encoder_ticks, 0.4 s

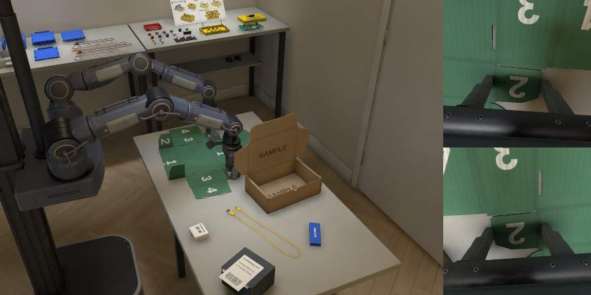R joints -4 78 -14 42 -4 61 4, 666 -174 14, 0 5 -100, 2 100 5, 76. L joints -1 81 5 38 -25 65 13, 670 131 14, 0 -5 -100, 1 100 -5, 76. Torso joints 564. Base. Camera 194 -1553 1085, 25 80 -55, 95 -31 -2
2005,2934,1891,2522,1998,2742,2095,76,2033,2965,2106,2476,1766,2785,2193,76,564,0,0,2048

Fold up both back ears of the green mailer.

2000,2926,1894,2532,2001,2741,2097,75,2030,2960,2108,2480,1769,2785,2194,75,563,0,0,2048
